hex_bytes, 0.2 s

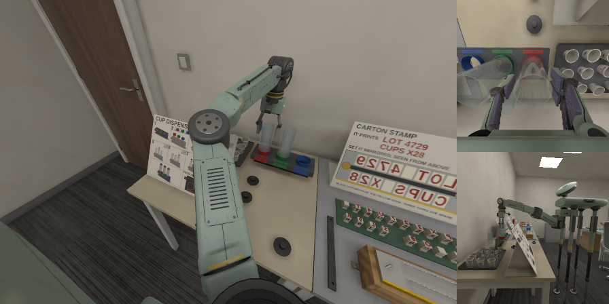R 174 350 582, 0 100 0, -90 0 44, 64. Base. Head 26 39. Camera 571, 0 63 78, 100 0 0

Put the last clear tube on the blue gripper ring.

800800741800800800778800800800800800
